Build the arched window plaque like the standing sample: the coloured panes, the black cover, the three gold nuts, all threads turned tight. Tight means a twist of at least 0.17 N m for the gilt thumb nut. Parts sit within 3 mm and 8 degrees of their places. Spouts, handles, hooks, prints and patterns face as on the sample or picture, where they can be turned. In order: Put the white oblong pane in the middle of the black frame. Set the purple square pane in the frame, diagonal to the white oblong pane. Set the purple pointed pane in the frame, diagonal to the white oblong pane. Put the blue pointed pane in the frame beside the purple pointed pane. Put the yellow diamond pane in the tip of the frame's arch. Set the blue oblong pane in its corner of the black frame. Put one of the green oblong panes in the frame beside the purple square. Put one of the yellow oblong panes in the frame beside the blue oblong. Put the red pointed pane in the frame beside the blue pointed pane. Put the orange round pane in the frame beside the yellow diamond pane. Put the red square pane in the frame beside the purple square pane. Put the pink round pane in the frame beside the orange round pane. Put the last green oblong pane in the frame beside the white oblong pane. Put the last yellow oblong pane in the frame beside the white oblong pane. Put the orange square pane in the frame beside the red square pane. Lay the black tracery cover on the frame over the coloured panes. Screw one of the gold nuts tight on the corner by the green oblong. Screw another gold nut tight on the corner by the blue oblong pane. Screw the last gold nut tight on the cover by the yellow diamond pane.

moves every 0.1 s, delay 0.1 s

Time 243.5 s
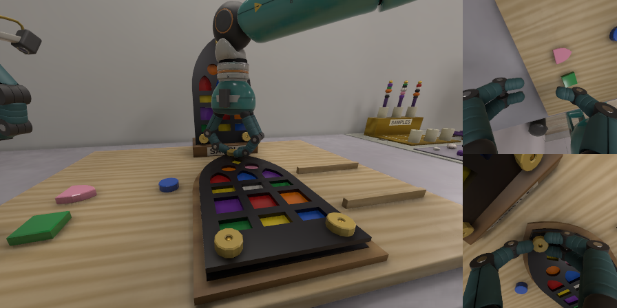C519 R500530341499600500576500434015t500483630i512514631m488515631e564462301 L430512300499600499598501481044t500531629i512470630m488470631e373440255

R500500500500556500500
R500500500500556500500
R500500500500556500500
R500499500500556500500
R500499500500556500500
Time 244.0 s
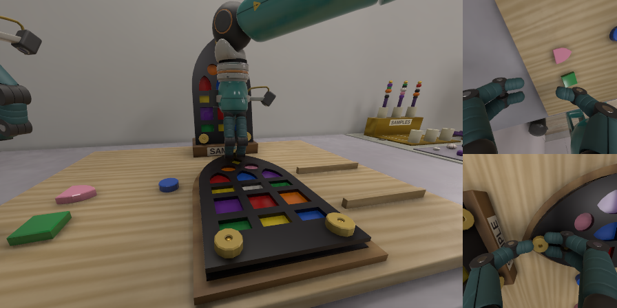C519 R500530341499600500492500400015t500483630i512514631m488515631e563460301 L430512300499600499598501481044t500531629i512470630m488470631e373440255

R500500500500556500500
R500499500500556500500
R500499500500556500500
R500500501500556500500
R500499501500555500500
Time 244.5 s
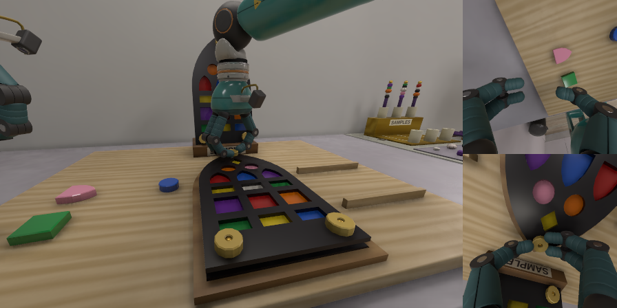C519 R500530341499600500410499457015t500483630i512514631m488515631e563459300 L430512300499600499598501481044t500531629i512470630m488470631e373440255

R500499500500555499500e497492499
R500499500500552499500
R500499500500533500500
R500499500500512500500
hold
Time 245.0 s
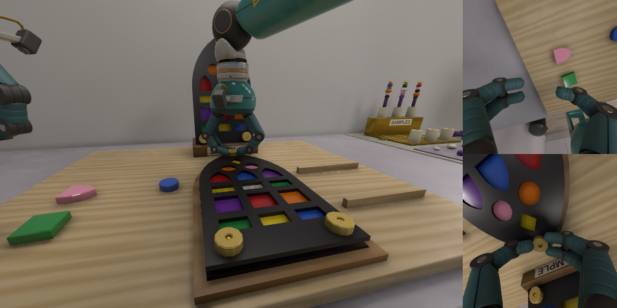C519 R501530341500600500403500526015t500483630i512514631m488515631e562456300 L430512300499600499598501481044t500531629i512470630m488470631e373440255

R500499500500500500500
Rt500504498i500496498m500495497
R500499500500498500500t500501499i500499499m500498499
R500499500500496500500t500499500i500501500m500501500
R500500500500492500500t500498500i500502500m500502500
R500500500500487500500t500497500i500504500m500504500
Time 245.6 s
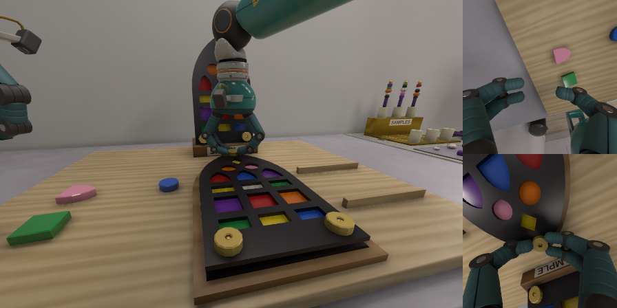C519 R500530341500600500402500517018t500481630i512516631m488516632e562456300 L430512300499600499598501481044t500531629i512470630m488470631e373440255

R500500500500476500500t500497500i500504500m500504500
R500500500500465500500
R500501500500455500500t500499500i500502500
R500501500500448500500m500501499
R500500500500445500500t500501500m500500499
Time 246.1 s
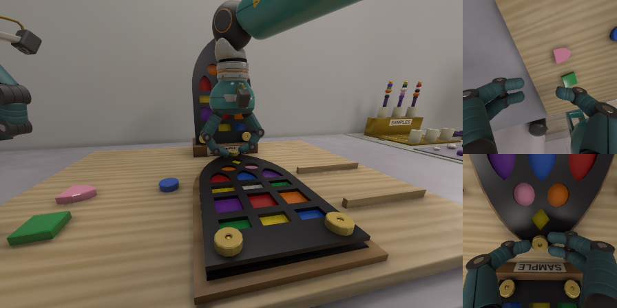C519 R500530341499600500417500444024t500478630i512519631m488520631e563458300 L430512300499600499598501481044t500531629i512470630m488470631e373440255

R500500500500444500500
R500500500500444500500
R500500500500444500500
R500500500500444500500
R500500499500444500500
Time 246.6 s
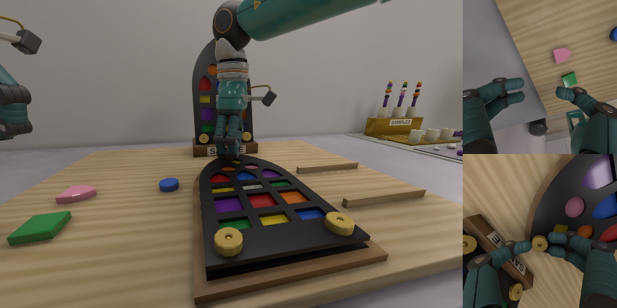C519 R500530341499600500497500400023t500479630i512519631m488520631e563461301 L430512300499600499598501481044t500531629i512470630m488470631e373440255

R500500499500444500500
R500500500500445500500
R500501500500445500500
R500501500500444500500
R500500500500444500500
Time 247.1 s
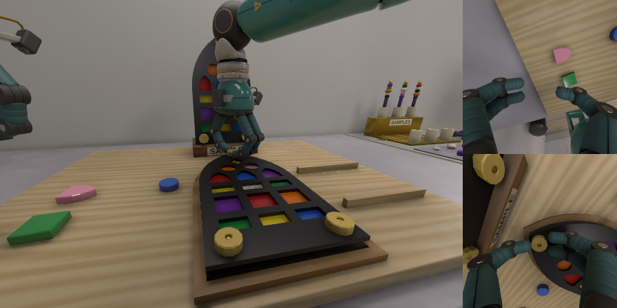C519 R501530341499600500585501447024t500479630i512519631m488520631e564462301 L430512300499600499598501481044t500531629i512470630m488470631e373440255

R500499500500444500500
R500500500500444500500e499499500
R500500500500444500500
R500500500500445500500
R500500500500445500500
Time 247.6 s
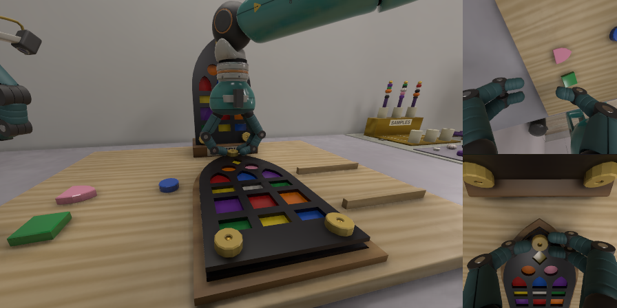C519 R501530341500600500584500555023t500479630i512519631m488520631e564463301 L430512300499600499598501481044t500531629i512470630m488470631e373440255

R500500500500444500500
R500500500500444500500
R500500500500444500500
R500500500500444500500
R500500500499445500500
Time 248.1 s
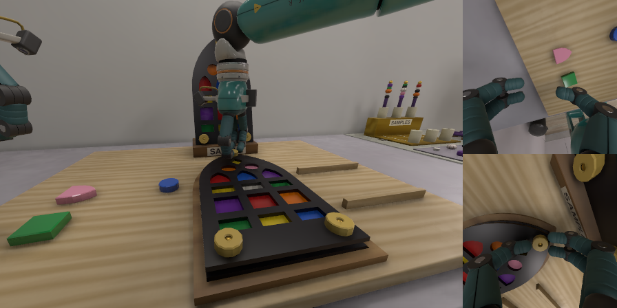C519 R501530341500600500494500600023t500479630i512519631m488520631e564465301 L430512300499600499598501481044t500531629i512470630m488470631e373440255

R500500500499445500500
R499500500500444500500
R499500500500448501500
R500500500500467500500
R501500500500488500500
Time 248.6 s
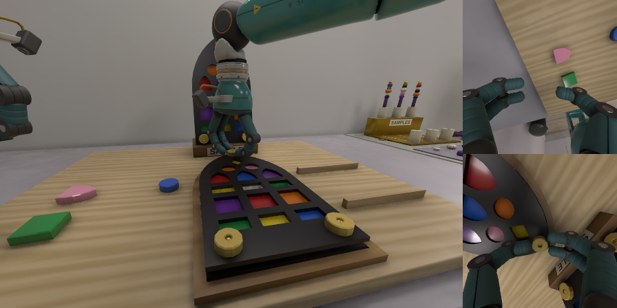C519 R500530341499600500425500566023t500479630i512519631m488520631e564466301 L430512300499600499598501481044t500531629i512470630m488470631e373440255

hold
hold
R500500500500502500500t500504500i500495500m500496500
R499500500500504500500t500505500m500495500
R499500500500508500500i500494500m500495500
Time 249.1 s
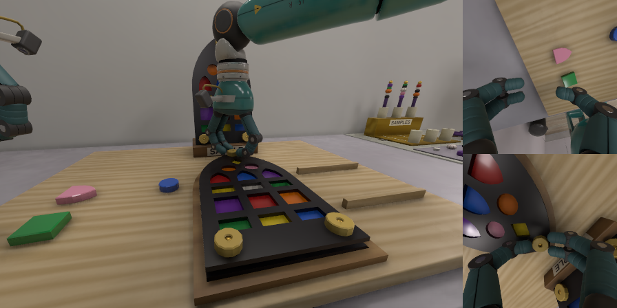C519 R500530341499600500426500568017t500482630i512516631m488517631e564466301 L430512300499600499598501481044t500531629i512470630m488470631e373440255

R499500500500513500500t500499500i500494500m500498500
R500501500500524500500t500500499i500499499m500499499
R500501500500536500500t500503497i500498498m500497498
R501500500500546500500t500506497i500498498m500495498
R501500500500552500500t500504497m500496498e500495500
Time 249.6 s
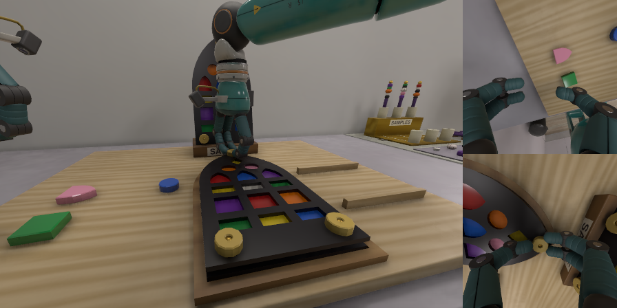C519 R500530341499600500470500595016t500482629i512514631m488516631e564465301 L430512300499600499598501481044t500531629i512470630m488470631e373440255

R500500500500555500500t500504498
R500499500500556500500t500504498i500497498m500495498
R500499500500556500500t500505498i500496498
R500500500500555500500
R500499500500556500500m500494497
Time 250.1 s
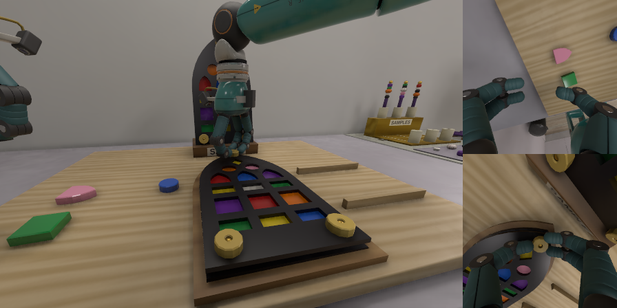C519 R500530341499600500566501575015t500483629i512514631m488516631e564464301 L430512300499600499598501481044t500531629i512470630m488470631e373440255

R500499500500556500500
R500500499500556500500
R500499499500556500500
R500499499500555500500
R500499499500556500500
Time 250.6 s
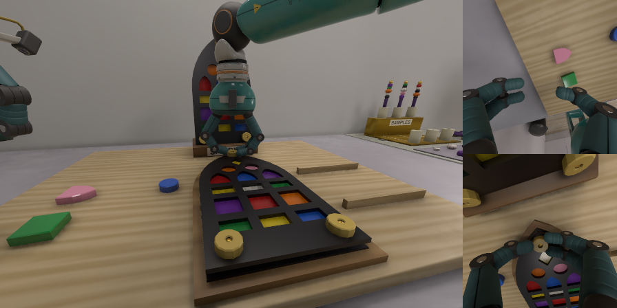C519 R500530341499600500596501470015t500483629i512514631m488516631e564463301 L430512300499600499598501481044t500531629i512470630m488470631e373440255

R500499499500556500500e499494500
R500499500500556500500
R500499500500556500500
R500499500500556500500
R500499500500556500500
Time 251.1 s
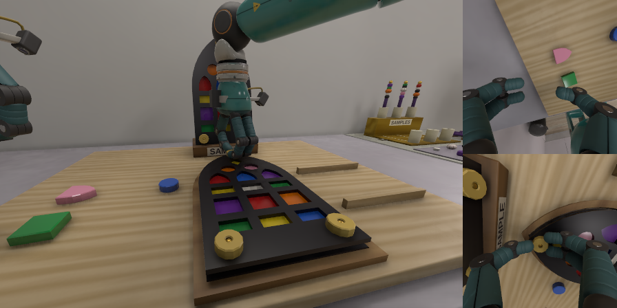C519 R500530341499600500533500405015t500483629i512514631m488516631e563461301 L430512300499600499598501481044t500531629i512470630m488470631e373440255

R500499500500556500500
R500499500500556500500
R500499501500556500500
R500499501500556500500
R500499500500555500500
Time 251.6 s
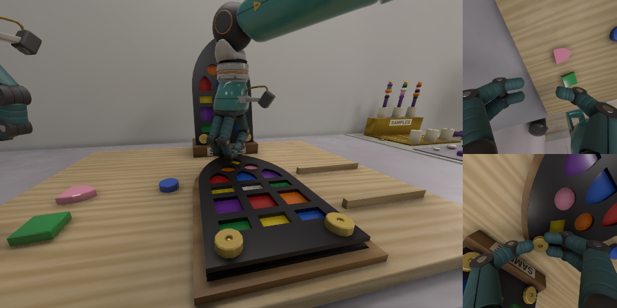C519 R500530341499600500427499432015t500483629i512514631m488516631e563460300 L430512300499600499598501481044t500531629i512470630m488470631e373440255

R500499500500555500500e498492500
R500499500500556500500
R500499500500556500500
R500499500500552500500
R500499501500533500500
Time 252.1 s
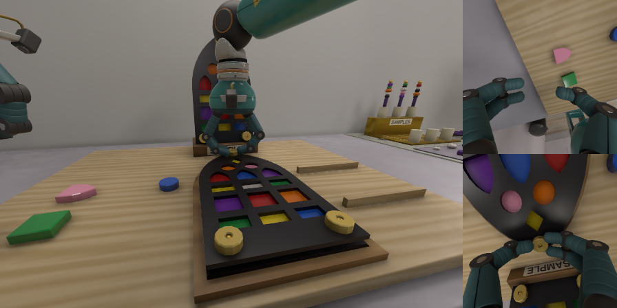C519 R500530341499600500401499516015t500483629i512514631m488516631e562456300 L430511300499600499598501481044t500531629i512470630m488470631e373440255

R500499501500512500500
hold
hold
R500499500500498500500t500502499i500498498m500497498
R500499500500496500500t500500501i500499500m500499500
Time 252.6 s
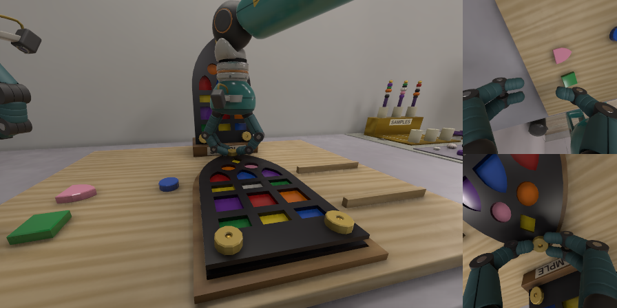C519 R500530341499600500403499525015t500482629i512514631m488516631e562456300 L430511300499600499598501481044t500531629i512470630m488470631e373440255

R500499500500492500500t500498500i500502500m500502500
R500499500500487500500t500497500i500503500m500503500
R500500500499476500500t500497499i500504500m500504500
R500501500499464499500
R500501500500454500500t500499500i500504500
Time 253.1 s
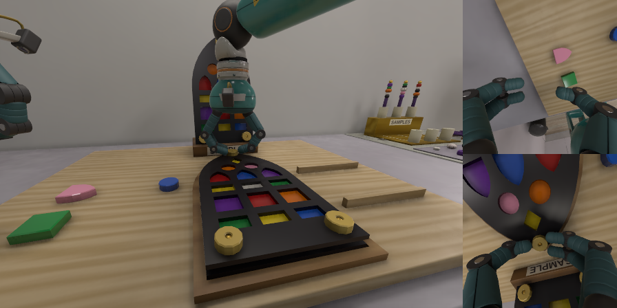C519 R500529341500600500402500480023t500479629i512518631m488520631e562457300 L430511300499600499598501481044t500531629i512470630m488470631e373440255

R500500500500448500500
R501500500500445500500
R500500500500444500500t500501500
R500500500500444500500
R500501499500444500500
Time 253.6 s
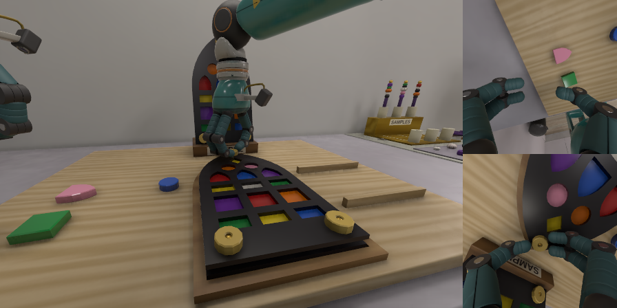C519 R500529341500600500466500406024t500479629i512520631m488520631e563460301 L430511300499600499598501481044t500531629i512470630m488470631e373440255

R500501500500444500500
R500500500500444500500
R500500500500444500500
R499500500500444501500
R500500500500445500500
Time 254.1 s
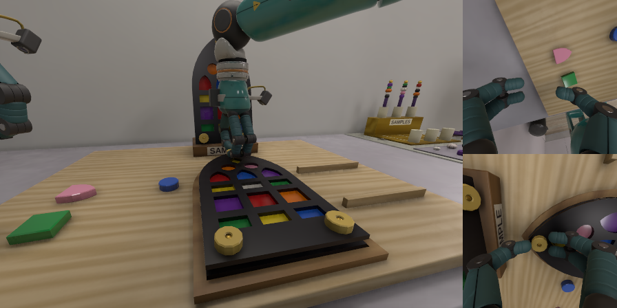C519 R500530341499600500556500417024t500479629i512520631m488520631e563462301 L430511300499600499598501481044t500531629i512470630m488470631e373440255

R500500500500445500500
R500500499500444500500
R500500499500444500500e500499500
R500500500500444500500
R500500501500444500500
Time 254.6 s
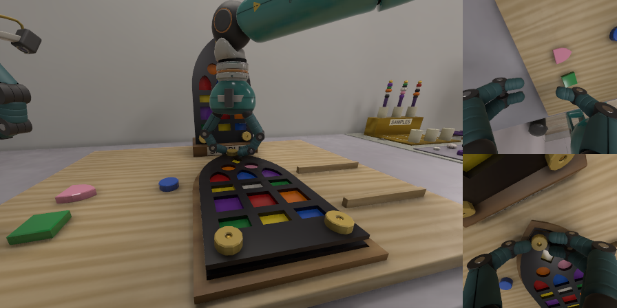C519 R500530341500600500600500506024t500479629i512520631m488520631e563462301 L430511300499600499598501481044t500531629i512470630m488470631e373440255

R500500500500444500500
R500499500500444500500
R500500500500444500500
R500500500500444501500
R500500500499445500500
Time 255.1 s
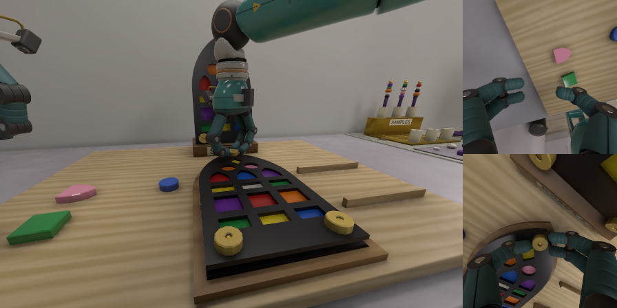C519 R500530341499600500544500590024t500479629i512520631m488520631e564464301 L430512300499600499598501481044t500531629i512470630m488470631e373440255

R500500500500445500500
R500501500500444500500
R500500500500444500500
R500500500500444500500
R500500500500448500500
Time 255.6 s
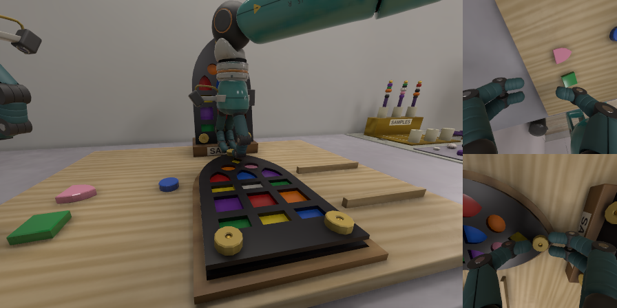C519 R500530341499600500437500578024t500479629i512520631m488520631e564465301 L430512300499600499598501481044t500531629i512470630m488470631e373440255

R500500500500467500500
hold
hold
hold
R500500500500502500500t500505500i500494500m500494500
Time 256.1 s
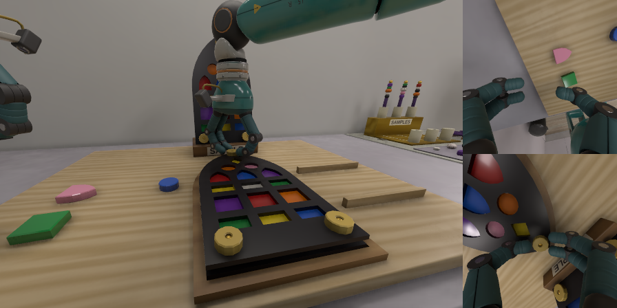C519 R500530341499600500424500565024t500479629i512520631m488520631e564465301 L430512300499600499598501481044t500531629i512470630m488470631e373440255

R500500500500504500500
R500500500500508500500
R500500500500513500500t500498500i500494500m500499500
R500500500500524500500t500500499i500499499m500497498
R500500500500535500500t500503497i500498498m500495497
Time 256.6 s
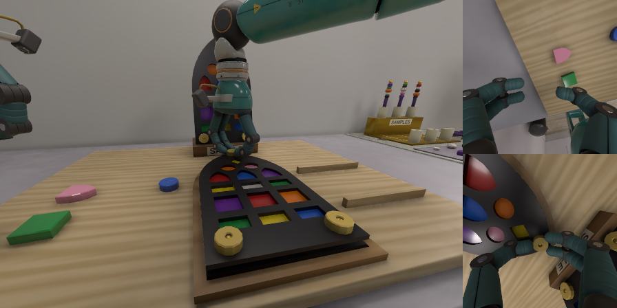C519 R500530341499600500446500584017t500481630i512514631m488516631e564465301 L430512300499600499598501481044t500531629i512470630m488470631e373440255

R500500500500546500500t500506496i500497497m500494496e499495500
R500500500500552500500t500506497m500495498
R500500500500555500500t500506498i500496498m500494498
R500500500500556500500
R500500500500556500500i500495498
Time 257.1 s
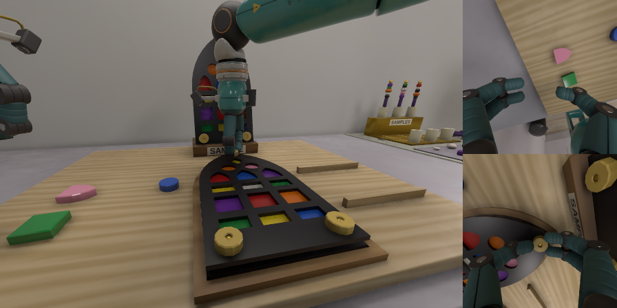C519 R500530341499600500530500595015t500483629i512514631m488516631e563464301 L430512300499600499598501481044t500531629i512470630m488470631e373440255

R500500500500556500500
R500500499500556500500m500493497
R500500499500556500500
R500500500500555500500
R500500500500556500500
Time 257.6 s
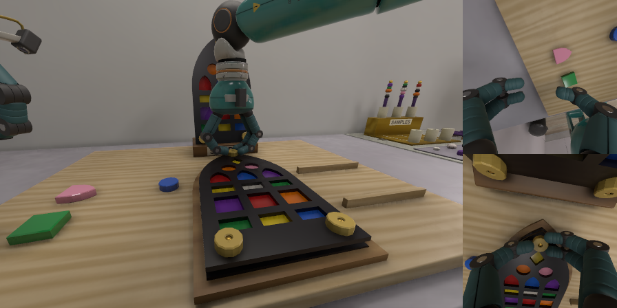C519 R500530341499600500598501522015t500483629i512514631m488515631e563463301 L430512300499600499598501481044t500531629i512470630m488470631e373440255

R500500500500556500500
R500500500500556500500
R500500500500556500500e499494500
R500500500500556500500
R500500500500556500500
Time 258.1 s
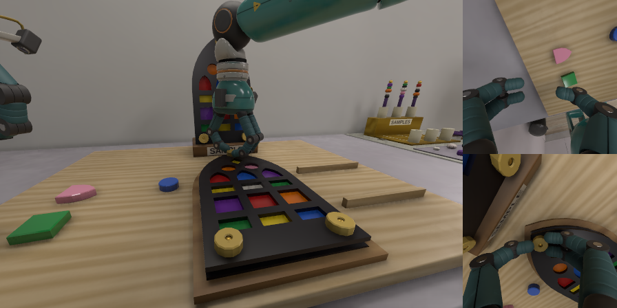C519 R500530341499600500568500427015t500483629i512514631m488515631e563461301 L430512300499600499598501481044t500531629i512470630m488470631e373440255

R500500500500556500500
R500500500500555499500
R500500500500556499500
R499500500500556500500
R500500500500555500500
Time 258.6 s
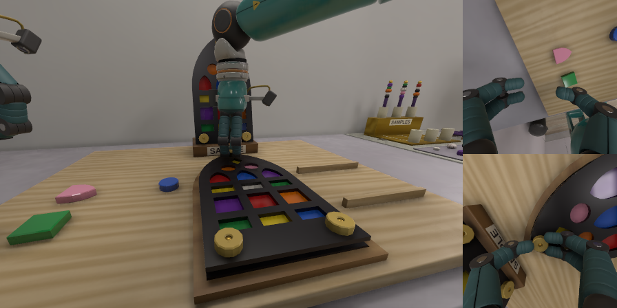C519 R500530341499600500462499408015t500483629i512514631m488515631e563460301 L430512300499600499598501481044t500531629i512470630m488470631e373440255

R500500501500556500500
R500500501500556500500
R500499500500556500500
R500499500500556500500
R500499500500555500500
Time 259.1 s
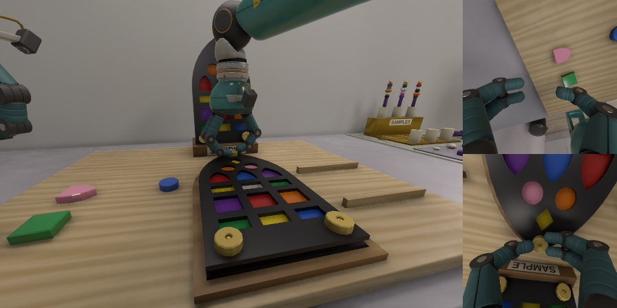C519 R500530341499600500403499477015t500483629i512514631m488515631e563458300 L430512300499600499598501481044t500531629i512470630m488470631e373440255

R500499501500552500500
R500499501500533500500
R500500500500512500500
hold
hold
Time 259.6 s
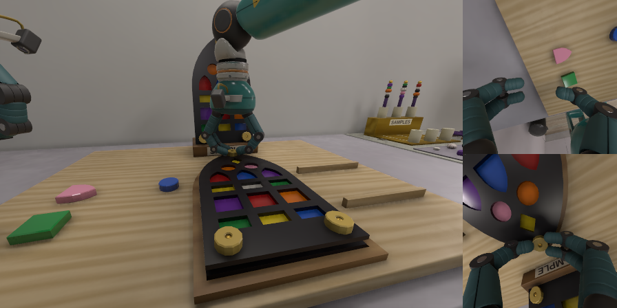C519 R500530341499600500403499526015t500483629i512514631m488515631e562457300 L430511300499600499598501481044t500531629i512470630m488470631e373440255

R500499500500498500500t500504498i500496497m500495497
R500499500500496500500t500501499i500499499m500498499
R500500500500492500500t500499500i500501500m500501500e498497500
R500500500500486500500t500498500i500502500m500502500
R500500500500475500500t500497500i500504500m500504500
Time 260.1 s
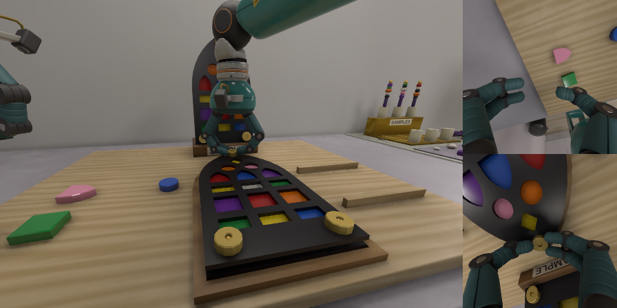C519 R500530341499600500401499514017t500482629i512515631m488516631e562457300 L430512300499600499598501481044t500531629i512470630m488470631e373440255

R500501500499465500500t500497500i500504500m500504500
R500500500500456500500t500497500
R500500500500449500500t500499500i500503500
R500500500500446500500
R500500500500446500500m500500499
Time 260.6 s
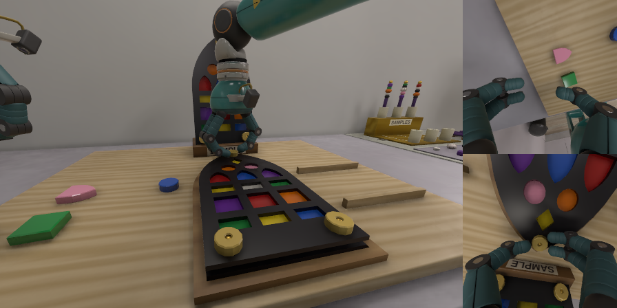C519 R500530341499600500430499428024t500479629i512520631m488520631e563459300 L430512300499600499598501481044t500531629i512470630m488470631e373440255

R500500500500446500500
R500500500500445500500
R500500500500445500500
R500500500500446500500
R500500500500446500500
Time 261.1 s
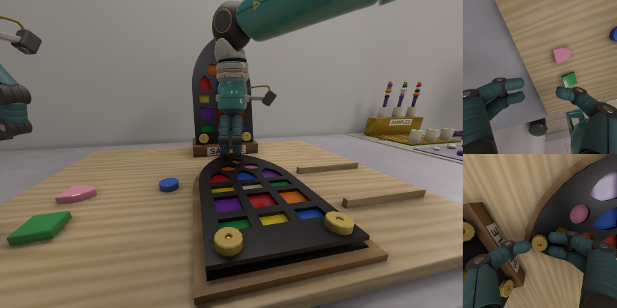C519 R500530341500600499524500403024t500479629i512520631m488519630e563461301 L430512300499600499598501481044t500531629i512470630m488470631e373440255

R500500500500445500500
R500501500500445500500
R500501499500446500500
R500500500500446501500
R500499500500445501500
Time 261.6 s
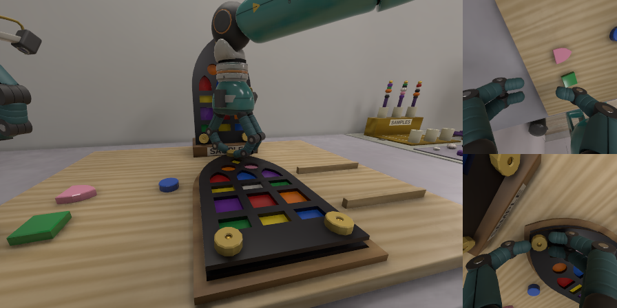C519 R500530341499600500592501460024t500479629i512520631m488519630e563463301 L430512300499600499598501481044t500531629i512470630m488470631e373440255

R500500500500446500500
R500500500500446500500
R500500500500446500500
R500500500500446500500
R500500500500445500500e500498500
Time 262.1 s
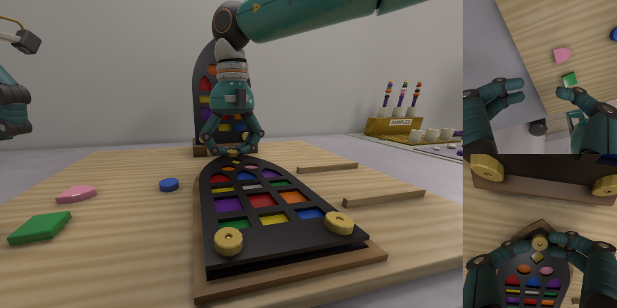C519 R500530341499600500576501565024t500479629i512520631m488519630e563464301 L430512300499600499598501481044t500531629i512470630m488470631e373440255

R500500500500449500500
R500500500500468500500
hold
hold
hold
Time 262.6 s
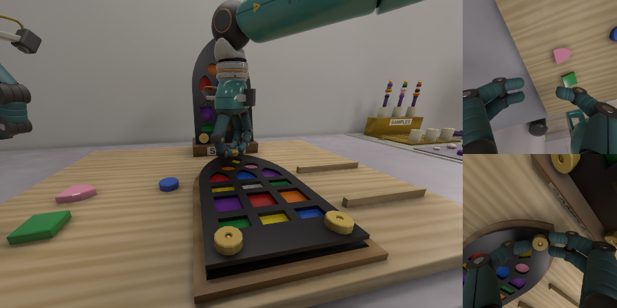C519 R500530341500600500546500589024t500479629i512520631m488519630e563464301 L430511300499600499598501481044t500531629i512470630m488470631e373440255

R499501500t500505500i500494499m500495500
R499502500
Rm500495500
Rt500498500i500499500m500495500
R500501500500501500500t500502499i500497499m500498499
R500501500500505500500t500510494i500491495m500492495
R500501499500519500500t500517490i500486492m500487492
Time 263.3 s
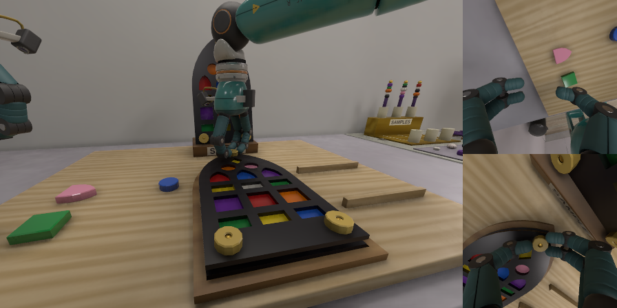C519 R500530341500600500547500588017t500481629i512516630m488515631e563464301 L430511300499600499598501481044t500531629i512470630m488470631e373440255

R500500499500534500500t500513493i500488494m500489494
R500500500500544500500i500489494
R500500500500549500500t500513492i500488493m500489493
R500500500500551500500t500514492i500487493m500488493
R500500500500551500500t500516490i500486492m500486492
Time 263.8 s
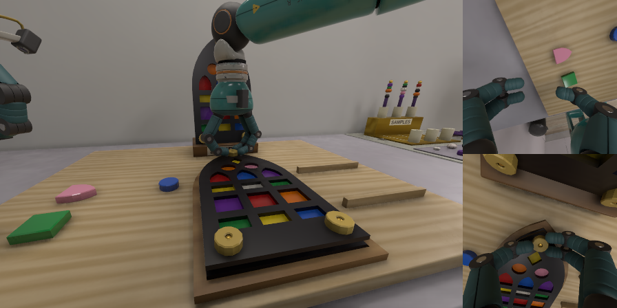C519 R500530341499600500597501526016t500483629i512516630m488515631e563463301 L430511300499600499598501481044t500531629i512470630m488470631e373440255

R500500500500552500500t500517489i500485491m500486491
R500500500500552500500t500518489i500483491m500484491
R500500500500551500500
R500500500500551500500
R500500500500552500500
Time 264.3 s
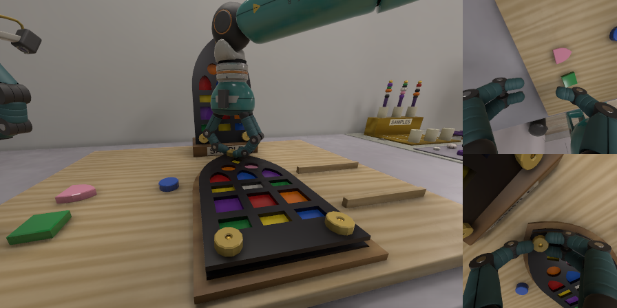C519 R500530341499600500577501436015t500483629i512516631m488515631e563463301 L430511300499600499598501481044t500531629i512470630m488470631e373440255

R500500500500552500500e498494500
R500500500500552500500
R500500500500549500500
R500500500500531500500
hold
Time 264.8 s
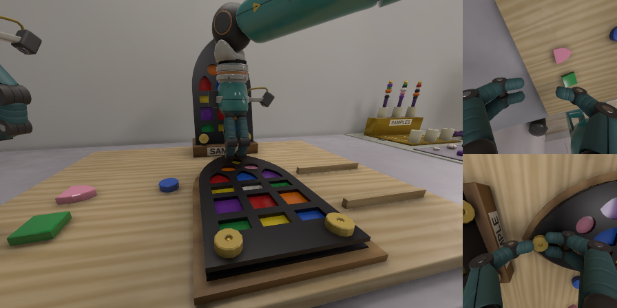C519 R500530341499600500504500400015t500483629i512515631m488515631e563461301 L430512300499600499598501481044t500531629i512470630m488470631e373440255

R500501500500502500500
hold
R500501500500505500500
R500501500500523500500
R499501500500539500500
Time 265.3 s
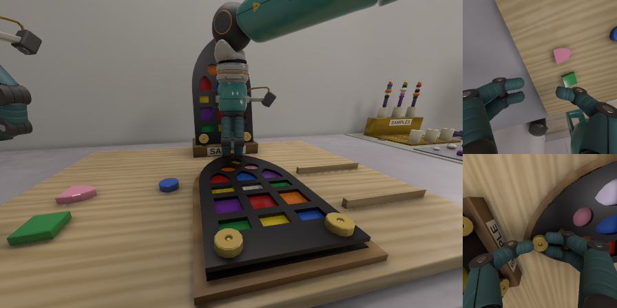C519 R500530341499600500496500400015t500483629i512515631m488515631e563461301 L430512300499600499598501481044t500531629i512470630m488470631e373440255

R499501500500530500500i500485491m500482489
R498500500500513500500
R498500501
hold
R498500501500504500500
